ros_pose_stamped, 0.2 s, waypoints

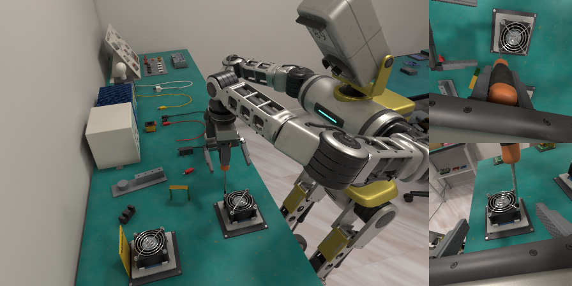R 382 -81 125, 11 92 -38, 99 -12 0, 110. L 427 -19 219, 0 1 -100, 25 97 1, 29. Base. Camera 649 517 694, -28 -76 -59, -93 37 -3
right_pose: {position: {x: 0.3822, y: -0.0809, z: 0.1251}, orientation: {x: -0.623, y: -0.548, z: -0.417, w: 0.371}}
right_gripper: {position: 0.1100}
left_pose: {position: {x: 0.4270, y: -0.0194, z: 0.2194}, orientation: {x: -0.124, y: -0.992, z: -0.003, w: 0.000}}
left_gripper: {position: 0.0291}
base: {forward: 0.0000, left: 0.0000, turn_left: 0.000}

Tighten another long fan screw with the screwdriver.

right_pose: {position: {x: 0.3818, y: -0.0811, z: 0.1255}, orientation: {x: -0.622, y: -0.549, z: -0.417, w: 0.371}}
left_pose: {position: {x: 0.4257, y: -0.0193, z: 0.2248}, orientation: {x: 0.034, y: -0.999, z: -0.001, w: 0.000}}
left_gripper: {position: 0.0003}
